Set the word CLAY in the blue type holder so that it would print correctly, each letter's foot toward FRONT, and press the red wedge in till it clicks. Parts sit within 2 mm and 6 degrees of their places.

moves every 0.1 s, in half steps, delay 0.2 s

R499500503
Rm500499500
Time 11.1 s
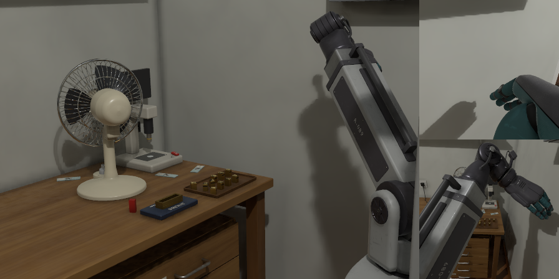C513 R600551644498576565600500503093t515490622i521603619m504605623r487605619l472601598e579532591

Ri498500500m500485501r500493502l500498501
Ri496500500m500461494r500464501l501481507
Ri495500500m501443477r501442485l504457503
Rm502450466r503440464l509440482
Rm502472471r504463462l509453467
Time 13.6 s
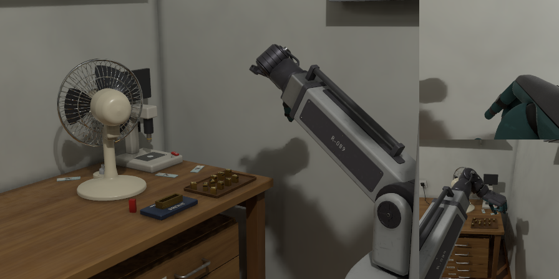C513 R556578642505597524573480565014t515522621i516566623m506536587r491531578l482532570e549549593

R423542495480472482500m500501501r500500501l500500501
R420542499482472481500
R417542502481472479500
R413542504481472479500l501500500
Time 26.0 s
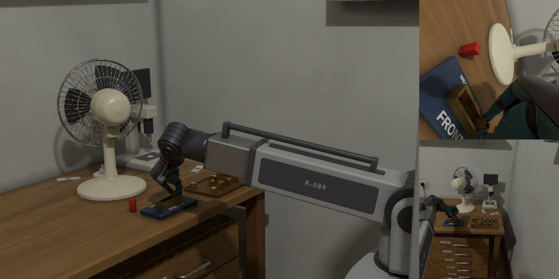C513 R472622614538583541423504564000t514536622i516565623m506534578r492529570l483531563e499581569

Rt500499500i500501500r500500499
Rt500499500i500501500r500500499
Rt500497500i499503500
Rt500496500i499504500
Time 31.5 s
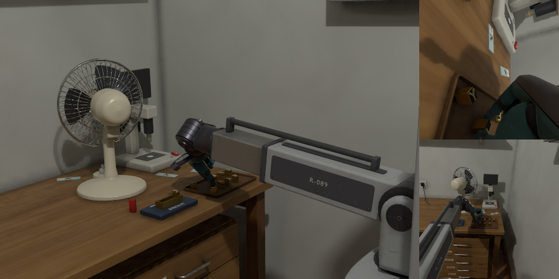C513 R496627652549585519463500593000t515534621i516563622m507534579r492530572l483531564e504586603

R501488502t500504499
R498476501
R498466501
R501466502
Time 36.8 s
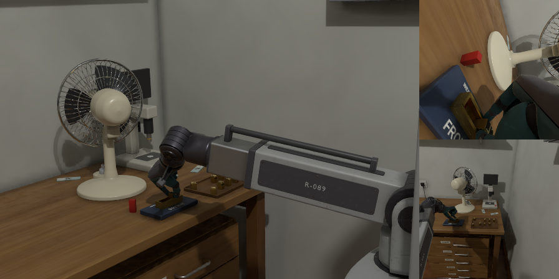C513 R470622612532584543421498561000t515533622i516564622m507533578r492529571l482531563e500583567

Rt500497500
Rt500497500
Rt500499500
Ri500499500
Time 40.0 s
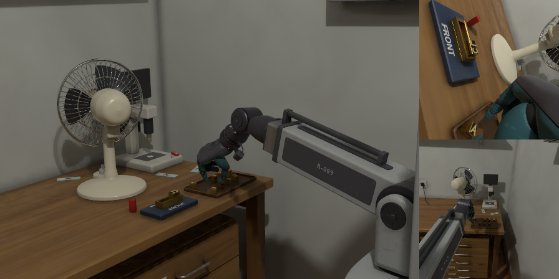C513 R498620633508591540402500519011t515526621i515569623m507536587r491531578l481532570e539579594

R502520506500490500500
R500524506500492500500
R499526503t500501501i500497500
R501520502500498500500t500500501
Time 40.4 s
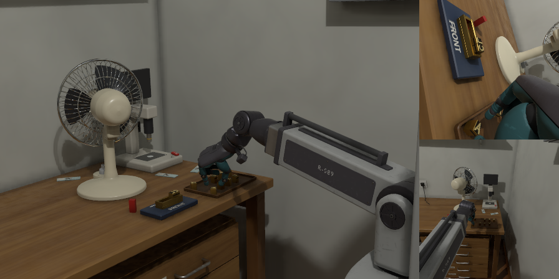C513 R498624634505591541401500512011t515526621i515569623m507536587r491531578l481532570e540582596

R501514502t500505499i501493499m500499498r500500498l501500499
Rt500502500i500499500m499500500r501500500l501500501
Rt500502500i500501500
Rm500501501
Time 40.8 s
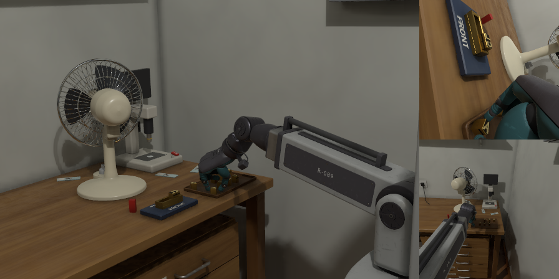C513 R498627634505591541401500512006t515529622i516564622m506536586r491531578l482532570e540584596

Rt499504500i500497500
Rt500505500i501495499r499500500
Rt500501500i500499500
Rt501504498i501496499m500499498r500499497l501500498
Rm500498496r500499496l501499497
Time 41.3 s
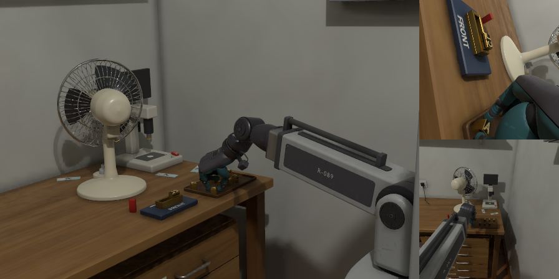C513 R498627634505591541401500512002t515532622i516562622m506537587r491531579l482532571e540584596

Rt500504499m500498496r500499496l501499496
Rm500498496r500499496l501499496
Rm500499496r500499496
Rm500499496r500499496l501500497
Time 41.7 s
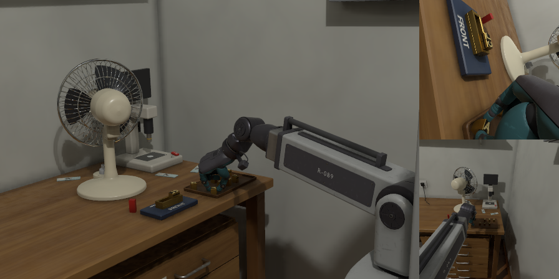C513 R498627634505591541401500512001t515533621i516562622m506535583r491530575l482531567e540584596

Rr500500496
R498500501
R498492501
R500482500
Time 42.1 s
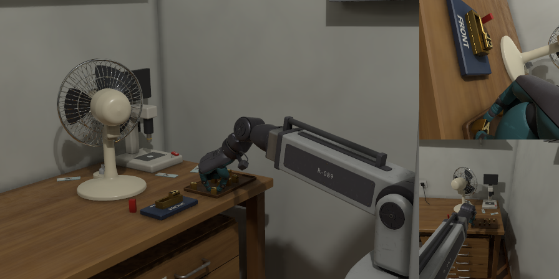C513 R498627634505591541401500512000t515533622i516562622m506534579r492530571l483531563e540584596

R500472500
R499466503
R499470503
R499480503
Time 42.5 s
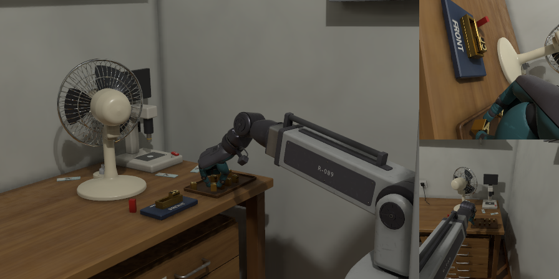C513 R498622634505591541401500512000t515533622i516562622m506533579r492530571l483531563e540580596

hold
R500498500
hold
hold
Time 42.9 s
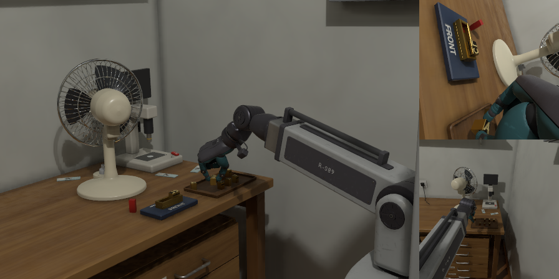C513 R498619634505591541401500512000t515533622i516562622m506533579r492530571l483531563e540578596

R498492501
R496482500501502502500
R485472495505508507500
R472468487511512511500t502504499i500497500m500500499r500500498
R458468480512518515500
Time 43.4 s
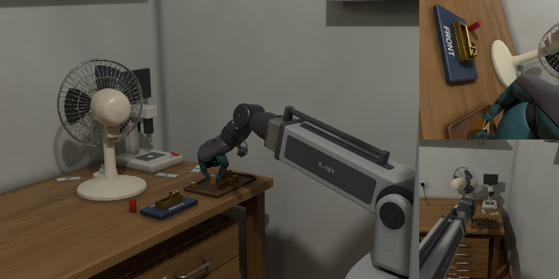C513 R498617634504591541401499513000t515533622i516562622m506533579r492530571l483531563e539576595

R447474473513524516500
R439482464509530518500t500504499i500495499
R435488454507534517500
R439496447501534514500
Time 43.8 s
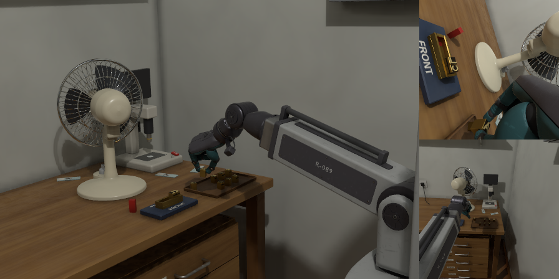C513 R488610629502588548405487527000t517533622i516562622m506534578r492530570l483531563e531575584

R442502443497534510500t500506498
R444510444492534501500
R448514454487530494500
R459516467484522487500
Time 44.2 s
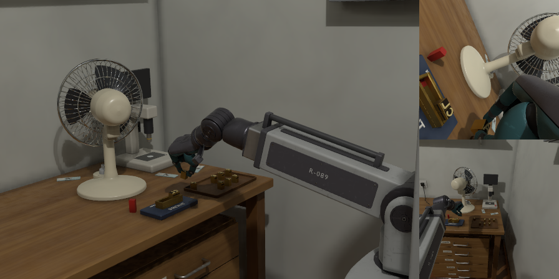C513 R476610618506588548416479550000t516533622i516561622m506534578r492530570l483531563e517576570

R470518477483516485500
R479520485485512484500
R486520491490508487500
R492518495495504491500
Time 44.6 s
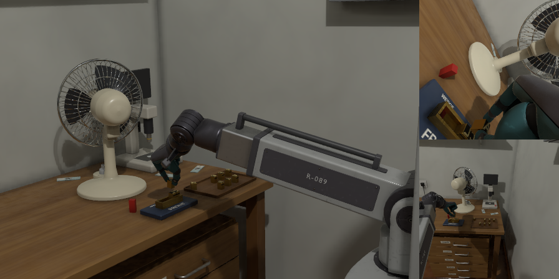C513 R468614610521591536424492564000t516533622i516561622m506534578r492530570l483531563e502575568

R497516499496500495500
R498510501
Rt499505499
hold
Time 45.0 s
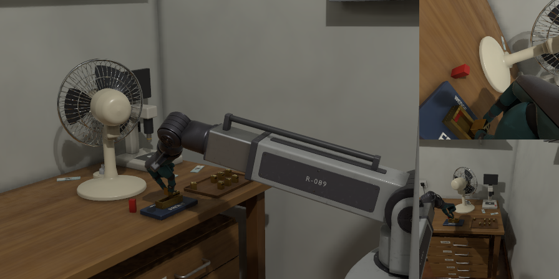C513 R467617609527591532425499566000t516533622i516561622m506534578r492530570l483531563e499576568

R501498502
hold
hold
R501504504
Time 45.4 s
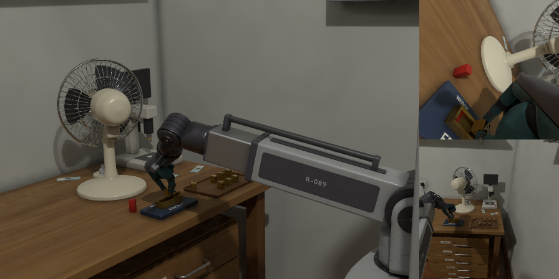C513 R467617609527591532425499566000t515533622i516561622m506534578r492530570l483531563e499576568

R501506504498498501500
R501506504
R501506502
R501508502
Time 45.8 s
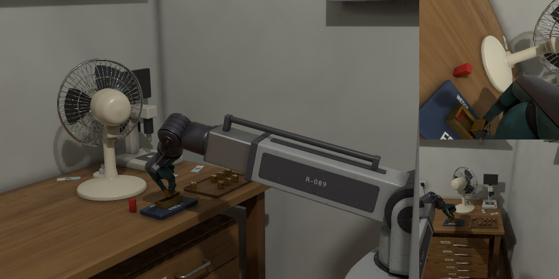C513 R467618609527591532424499565000t515533622i516561622m506534578r492530570l483531563e499577569

R501508502
R501506502
R501506502
hold
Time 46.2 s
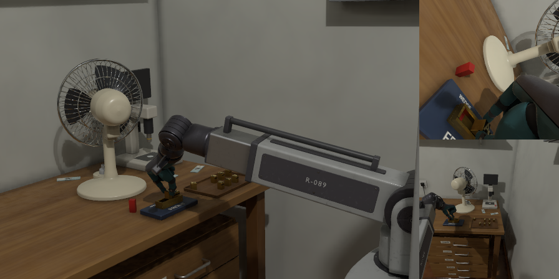C513 R467620609526591532424499565000t515533622i516561622m506534578r492530570l483531563e500578569

hold
hold
R501506504
R502510506t501506498
R502508506
